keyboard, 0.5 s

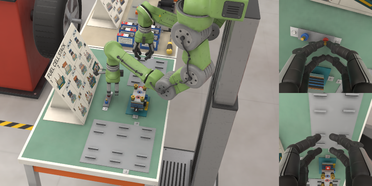R 76 1168 1563, 0 100 0, 100 0 -9, 17, tips 19 -17 147, 18 16 147, -18 17 147, -18 -17 147. L -68 1261 1381, 0 100 0, -5 0 100, 1, tips 18 7 147, 18 -9 148, -18 -5 146, -18 7 146. Base. Camera 1296, 3 67 74, 100 -5 0

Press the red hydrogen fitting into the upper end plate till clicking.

R> x1 L> r14 x1 thumb 0 3 2 index 0 -1 1 middle 0 -3 2 ring 0 3 2
